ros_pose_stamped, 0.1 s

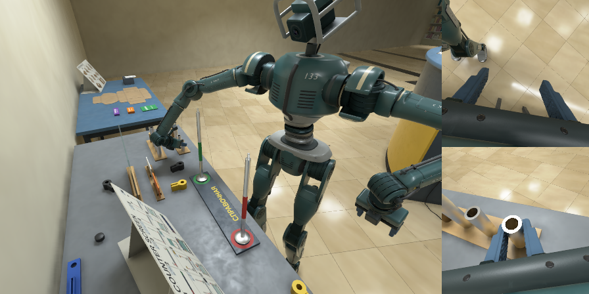R 251 -567 54, -82 -16 -55, -20 98 0, 24. L 230 401 167, -44 7 -90, 17 99 0, 82. Base. Camera 895 388 721, -61 -60 -52, -70 71 0
right_pose: {position: {x: 0.2506, y: -0.5669, z: 0.0537}, orientation: {x: 0.086, y: -0.877, z: 0.048, w: 0.471}}
right_gripper: {position: 0.0238}
left_pose: {position: {x: 0.2302, y: 0.4005, z: 0.1666}, orientation: {x: -0.081, y: -0.971, z: -0.018, w: 0.226}}
left_gripper: {position: 0.0821}
base: {forward: 0.0000, left: 0.0000, turn_left: 0.000}

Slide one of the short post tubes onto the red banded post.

right_pose: {position: {x: 0.2506, y: -0.5669, z: 0.0747}, orientation: {x: 0.086, y: -0.877, z: 0.048, w: 0.471}}
right_gripper: {position: 0.0001}
